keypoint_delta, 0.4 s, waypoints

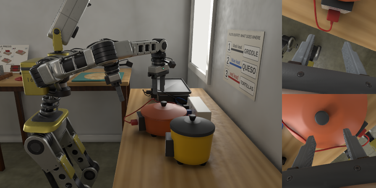R 81 302 1057, 1 100 0, -60 0 -80, 51. L -95 325 1029, 26 97 3, 15 -1 -99, 52. Base. Camera 504, 0 29 96, 100 1 0

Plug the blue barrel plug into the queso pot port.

R500496501500501499500501499 L499462500499501500499500500 B500500500
